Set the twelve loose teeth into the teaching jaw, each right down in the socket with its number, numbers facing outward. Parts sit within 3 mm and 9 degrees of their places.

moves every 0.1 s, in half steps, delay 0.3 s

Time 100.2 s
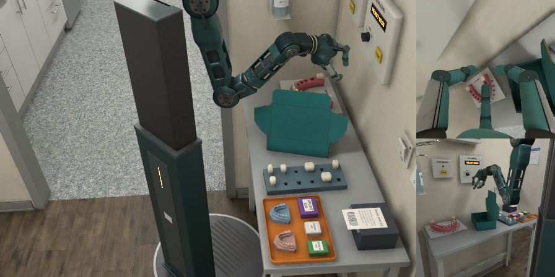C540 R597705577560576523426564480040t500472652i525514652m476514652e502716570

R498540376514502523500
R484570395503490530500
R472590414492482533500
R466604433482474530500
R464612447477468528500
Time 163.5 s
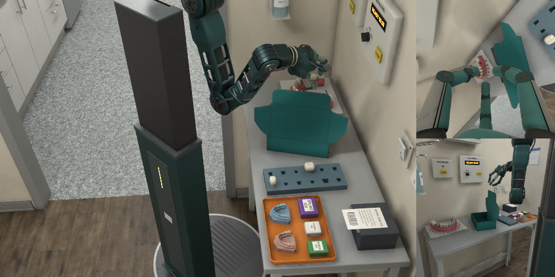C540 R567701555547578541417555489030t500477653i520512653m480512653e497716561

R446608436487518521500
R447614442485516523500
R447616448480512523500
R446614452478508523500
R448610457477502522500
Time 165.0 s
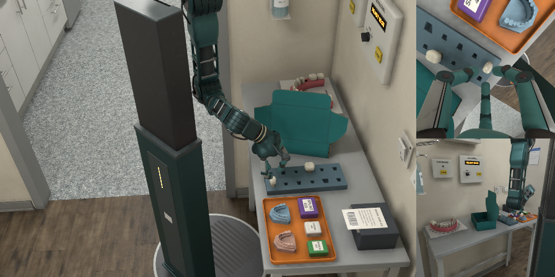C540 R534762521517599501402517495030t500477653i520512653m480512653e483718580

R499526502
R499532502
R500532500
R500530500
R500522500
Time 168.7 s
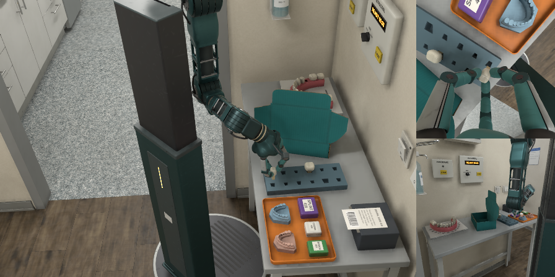C540 R534759521518598501402518495017t500483652i515509652m486508652e483718580

R547406531498470472500
R551396539495462469500
R552390543489456467500
R553390545483454466500
R552394549479452464500
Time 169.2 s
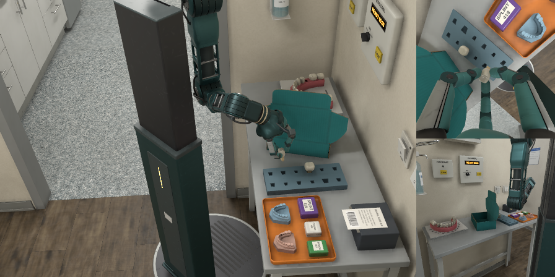C540 R544739527535594504409535477017t500483652i515509652m486508652e485718575

R551396553478450464500
R551402559475448465500
R551410566473446467500
R551424578472446468500
R552442591471446472500
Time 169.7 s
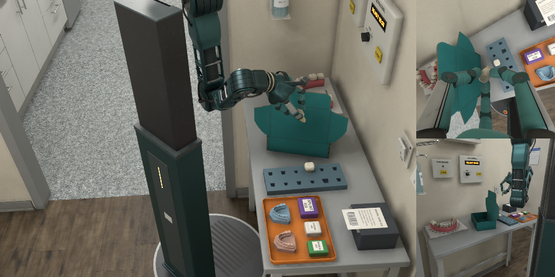C540 R558710540559580509442550436017t500483652i515509652m486508652e491717565

R551472608471446479500
R547500619471448487500
R540528621467454492500
R533548619462458493500
R524562614457458489500
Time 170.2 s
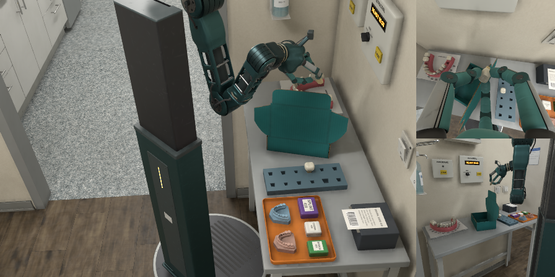C540 R571696564569569521492536407017t500483652i515508652m486508652e502716562

R517568608452456485500
R512568598448452480500
R510568591446450477500i482488489m519488488
R510566583447446474500
R508562578448442472500
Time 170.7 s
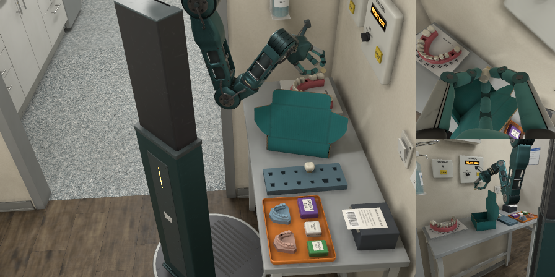C540 R579709594568571521532497405017t500483652i515508652m486508652e501717572

R506556571449438470500
R505550566451436470500
R506544562452434471500
R505540558454432471500
R506540556455428470500
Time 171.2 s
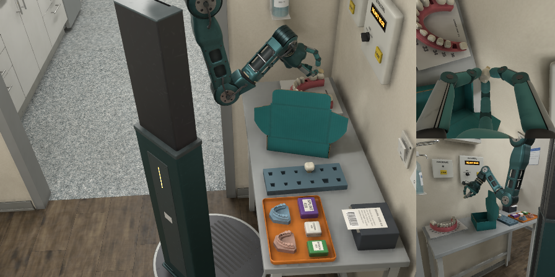C540 R581725616573563526565446446017t500483652i515509652m486508652e498717578

R506536556457428470500
R506532554459428471500
R505530552461426471500
R506528550461424471500
R506526550461424471500
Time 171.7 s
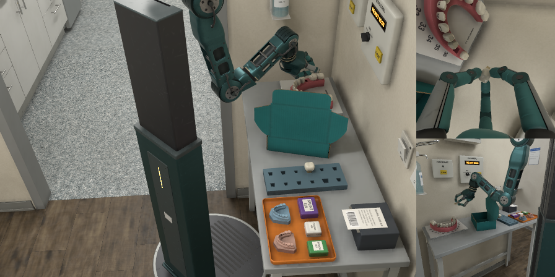C540 R583735631567558546558420515017t500483652i515509652m486508652e501716582

R504524547463424472500t500516492i482488489m518488488
R505522545463424472500i482488489m518488488
R506518544463424472500i482488489m518488489
R506518544463424472500i482488489m518488489
R504516543463424472500i482488489m518488489
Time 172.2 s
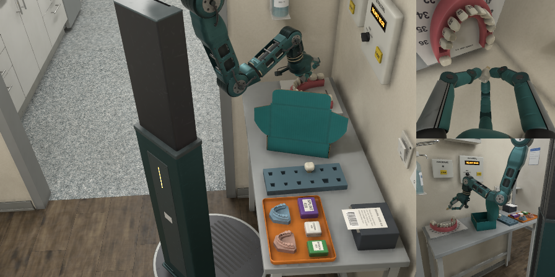C540 R584742645544563564507427568017t500483652i515509652m486508652e507714587

R504514541461426471500i482488489m518488489
R505512539461426471500i482488489m518488489
R503512539461426471500i482488489m518488489
R502514536459424471500i482488489m518488489
R502516536458426473500i482488489m518488489
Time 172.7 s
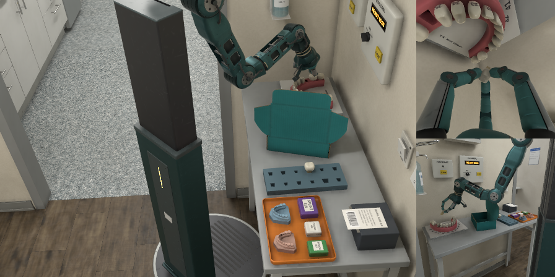C540 R584747656517578560441459569017t500483652i515509652m486508652e514710596

R502514536456428472500i482488489m518488488
R500514534457428470500i482488489m518488488
R498514533459430471500i482488489m518488488
R499512529462436474500i482488489m518488489
R502506528467448477500i482488489m518488489
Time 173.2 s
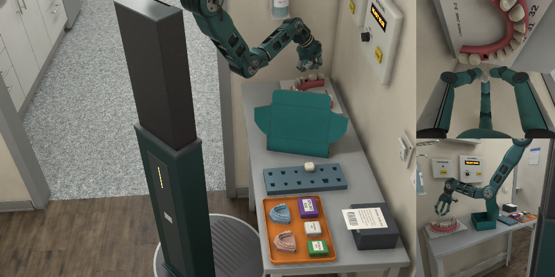C540 R585751665506594534402499521017t500483652i515509652m486508652e517706605

R502504521472460481500i482488489m518488488
R502500515483472487500i482488489m518488488
R501500509490482491500i482488489m518488488
Ri482488489m518488488
Ri482488489m518488488
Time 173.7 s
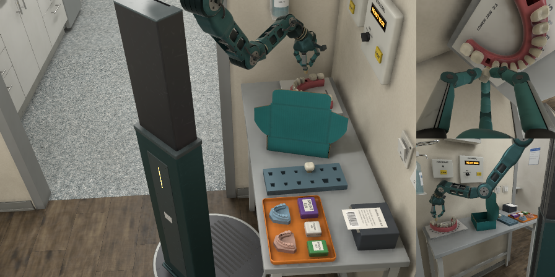C540 R585754671516598508406517471017t500483652i515509652m486508652e517703611

Ri482488489m518488488
Ri482488489m518488488
R500502500i482488489m518488488
R500508500i482488489m518488488
R502514499i482488489m518488489
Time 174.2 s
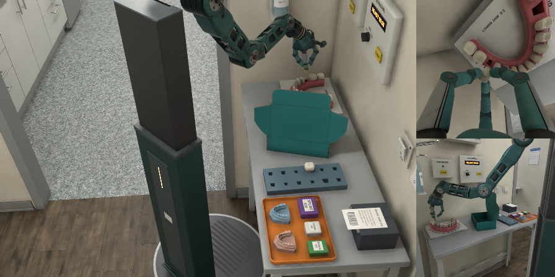C540 R586754672518598507408519465017t500483652i515509652m486508652e517703611

R502520499i482487489m518488489
R502526499i483487489m518488488
R501530498t500516491i483487489m518488488
R501528498i483487489m518488488
R500522500i483487489m518488488
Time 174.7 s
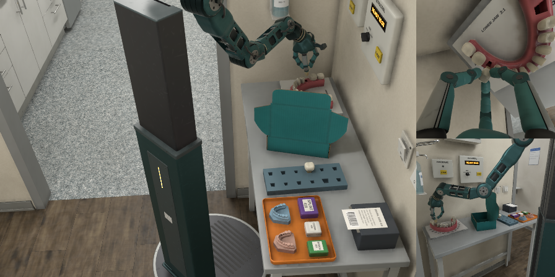C540 R586758672518598507408519465017t500483652i515509652m486508652e517703611

R500516500498500499500t500516492i483487489m518488489
R500514500i483487489m518488489
R500514500500500500500i483487489m518488489
R500516500i483487489m518488489
R500518500i483487489m518488489
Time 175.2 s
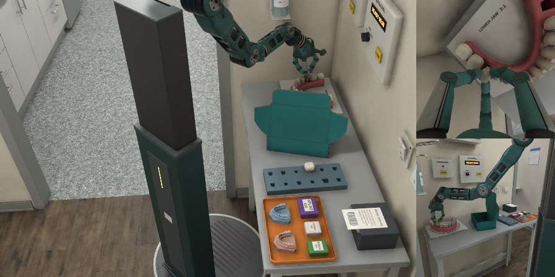C540 R586764672518598506408519465017t500483652i515509652m486508652e517702612

R500518500i483487489m518488489
R500516500i483487490m518488489
Ri483487490m518488489
Ri483487490m518488489
Ri483487489m518488489
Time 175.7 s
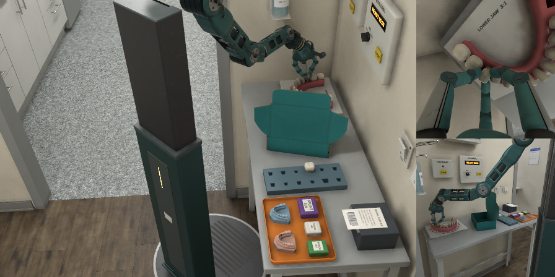C540 R586767672518598506408519465017t500483652i515508652m486508652e518702612

Ri483487489m518488489
Rt500519490i479485486m522486486
R500504500t500525485i471481479m529481478
R500500500t500520489i477485485m523485484
Rt500507497i492495496m508495496
Rt500499500i501500500m499500500
Rt500498500i501501500m499501500
Rt500498500i501501500m499501500
Rt500498500i502501500m499501500
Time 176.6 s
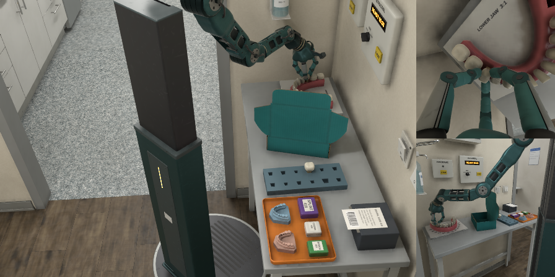C540 R586766672518598506408519465019t500482652i516509652m485509652e518702612

hold
Rt500498500
R500498500
R500488500t500498501
R500478500m499501500
R500472500
R500472500499500502500i501500500m498501500
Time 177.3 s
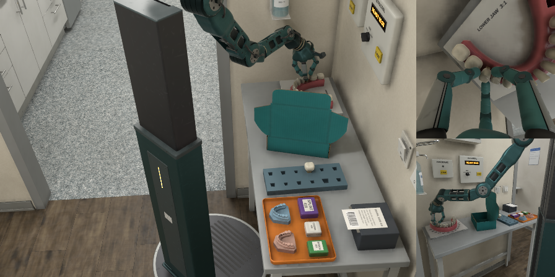C540 R586766672518598506408519465024t500479652i518510652m483510652e517702612

R502484499498500506500
R506494500497500510500t500499500
R506500500498500508500
hold
hold
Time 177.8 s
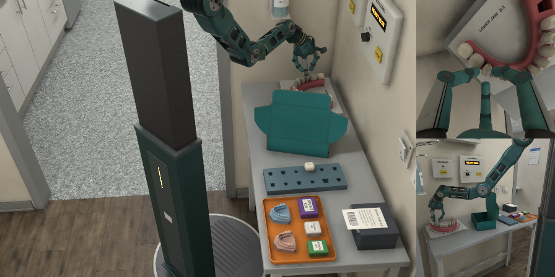C540 R586761672514599505408515465027t500479652i519511652m481511652e519701613

Rt500502500i498499500m502499500
Rt500504500i496498500m504498500
Rt500504500m504498500
Rt500504500i496498500m504497500
Rt500504500i496498500m504497500
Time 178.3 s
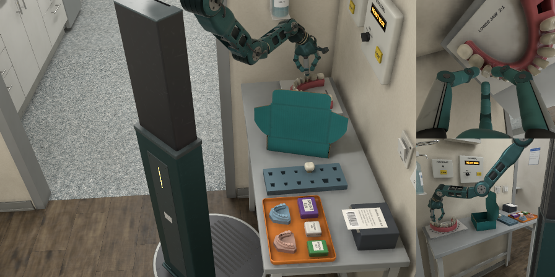C540 R587761672513599505407514465024t500480652i517510652m482510653e520701613

Rt500504500i496498500m504497500
Rt500504500i496497500m505497500
Rt500504500i496497500m505497500
Rt500504500i495497500m505497500
Rt500504500i495497500m505497500
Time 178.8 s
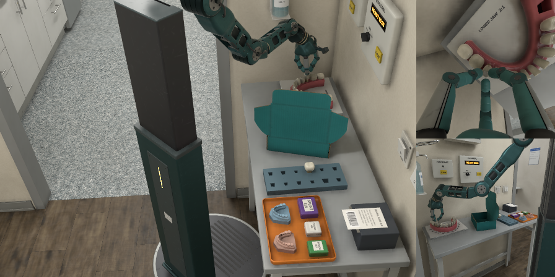C540 R587761672513599505407514465010t500486652i512507653m489507653e520701613

Rt500504501i495497500m505497500
Rt500505500
R500502500t500502499i497498498m503498498
R500506500t500505498i492495496m508496496
R500512500
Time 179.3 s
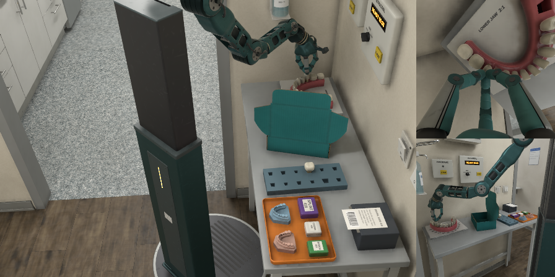C540 R587761672513599505407514465000t500491653i507504654m493504654e520701613

R500516500t500505498m507496496
R498520499
R498522499
R498522499i493496496
R500522500
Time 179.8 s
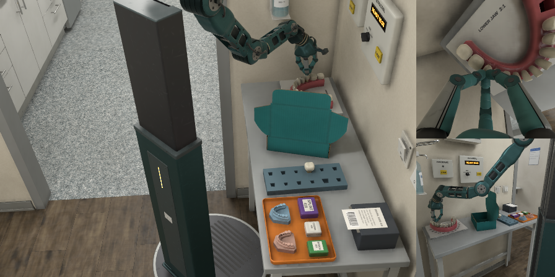C540 R587763672514599505407514465000t500492653i506504654m494504654e520700613

R500522500i494496496
Rm506497497
hold
hold
R499524498t500504498i494497497m505497497
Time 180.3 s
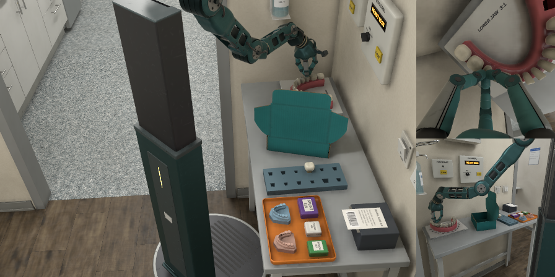C540 R587764672514599505407515465000t500492653i506504653m494503653e520700614

R499526498
R499528498
Ri495497497
hold
R501528498t500503498m505497498
hold
